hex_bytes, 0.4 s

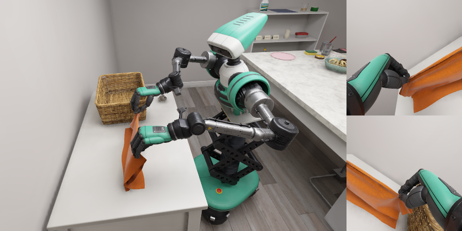R -160 505 779, -49 83 -27, -80 -55 -23, 0, tips 15 38 122, 22 47 124, 6 46 124, -12 47 122, -28 49 109. L -120 504 534, -54 84 -6, 83 55 12, 0, tips 14 -40 125, 21 -50 125, 3 -47 125, -12 -47 122, -27 -49 109. Camera 634, 0 56 83, 100 -1 0

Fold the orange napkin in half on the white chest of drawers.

8614A27D3771783834FF3800800800800800800800800800800800800800800800808B727CD8808057F9FFE800800800800800800800800800800800800800800800
